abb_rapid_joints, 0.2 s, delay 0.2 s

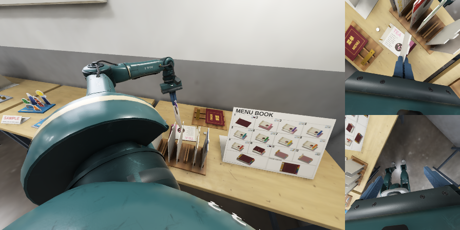R joints 139 44 -108 106 -52 97 -120, 375 -182 457, 0 0 -100, 0 -100 0, 110. L joints 81 92 -83 85 -73 86 -113, 369 539 229, 6 -27 -96, -96 24 -13, 2. Torso joints 486. Base. Head 59 40. Camera 73 73 603, 40 65 -64, 86 -52 0
T_ROB_R: MoveAbsJ [138.9,43.6,-108.0,106.4,-52.4,97.2,-120.4], vmax, fine, tool0;
T_ROB_R: g_MoveTo 110.0;
T_ROB_L: MoveAbsJ [80.9,91.8,-83.3,84.8,-73.2,86.0,-113.0], vmax, fine, tool0;
T_ROB_L: g_MoveTo 2.2;
Set_torso [485.7];
Set_base [0.0,0.0,0.0];
Set_head [58.8,40.1];

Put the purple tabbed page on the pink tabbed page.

T_ROB_L: MoveAbsJ [72.7,86.7,-87.7,62.5,-42.9,85.9,-96.8], vmax, fine, tool0;
T_ROB_L: g_MoveTo 0.0;
Set_base [-0.2,0.1,0.0];
Set_head [58.7,40.1];
